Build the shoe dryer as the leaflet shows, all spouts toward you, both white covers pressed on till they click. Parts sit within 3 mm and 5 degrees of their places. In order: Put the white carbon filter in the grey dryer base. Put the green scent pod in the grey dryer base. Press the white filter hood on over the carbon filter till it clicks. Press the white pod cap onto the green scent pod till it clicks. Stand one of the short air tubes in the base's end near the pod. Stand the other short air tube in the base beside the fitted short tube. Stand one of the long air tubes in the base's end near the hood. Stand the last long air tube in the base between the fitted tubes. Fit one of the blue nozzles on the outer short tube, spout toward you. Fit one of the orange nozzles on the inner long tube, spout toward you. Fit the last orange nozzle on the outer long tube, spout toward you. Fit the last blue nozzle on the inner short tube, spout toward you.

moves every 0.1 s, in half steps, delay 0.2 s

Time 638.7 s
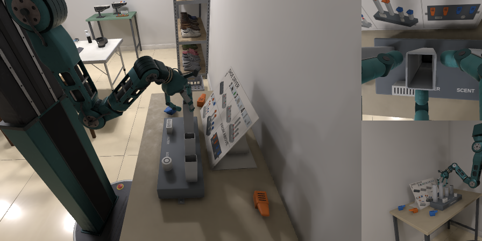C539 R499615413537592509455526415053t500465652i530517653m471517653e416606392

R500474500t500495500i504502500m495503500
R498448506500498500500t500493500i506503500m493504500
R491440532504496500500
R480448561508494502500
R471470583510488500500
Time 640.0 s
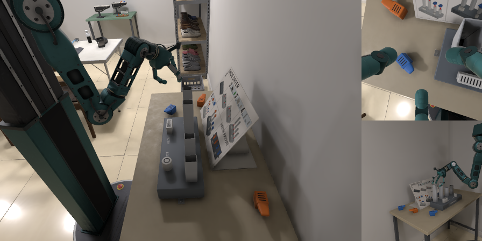C539 R483604459537588531476541412067t500458653i536521653m464521653e417605399

R479530589509496516500
R486560564507502522500
R495590536503508524500
R499602520499512526500
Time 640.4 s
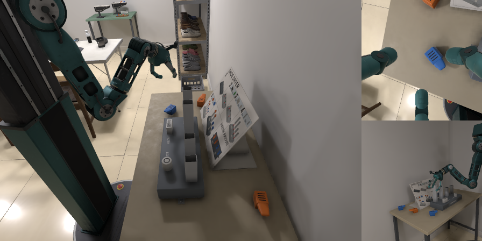C539 R478612478526589537473544414067t500458653i536521653m464521653e419605403

R499604514497514526500
R499604514495516522500
R500602512493516518500
R500590508495512514500
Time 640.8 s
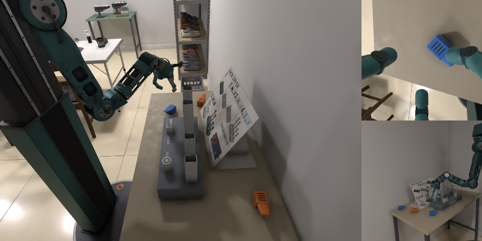C539 R477635482512594533456535417067t500458653i536521653m464521653e418605403

R500576504498510510500
R500556502498508506500
R500540500500506504500
R500522500
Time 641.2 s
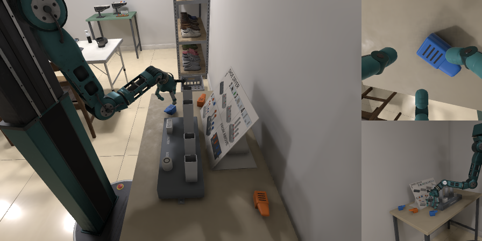C539 R477652483507595529447528420067t500458653i536521653m464521653e418605404

hold
hold
hold
R500514500
R502530500
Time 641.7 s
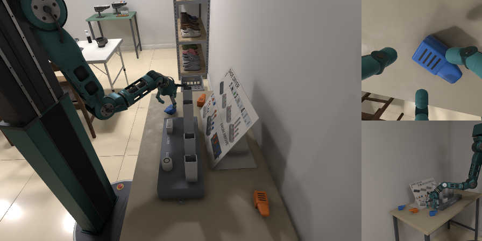C539 R477655483506595530446528421067t500458653i536521653m464521653e418605404

R502538502
R502538500t500503500i497498500m503498500
R500534500t500505500i495497500m505497500
R500528498t500505500
